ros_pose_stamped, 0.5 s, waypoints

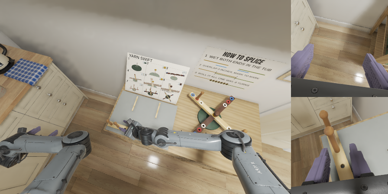R 384 142 118, 37 71 -60, 89 -46 0, 38. L 338 598 127, 67 -1 -74, -16 -98 -13, 94. Camera 221 2 887, 43 1 -90, 3 -100 0
right_pose: {position: {x: 0.3841, y: 0.1415, z: 0.1179}, orientation: {x: -0.765, y: -0.463, z: -0.383, w: 0.231}}
right_gripper: {position: 0.0383}
left_pose: {position: {x: 0.3378, y: 0.5981, z: 0.1268}, orientation: {x: -0.928, y: 0.098, z: -0.357, w: 0.032}}
left_gripper: {position: 0.0940}

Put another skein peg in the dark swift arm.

right_pose: {position: {x: 0.3779, y: 0.1591, z: 0.1159}, orientation: {x: -0.764, y: -0.466, z: -0.381, w: 0.232}}
left_pose: {position: {x: 0.3385, y: 0.5977, z: 0.1268}, orientation: {x: -0.928, y: 0.098, z: -0.358, w: 0.032}}
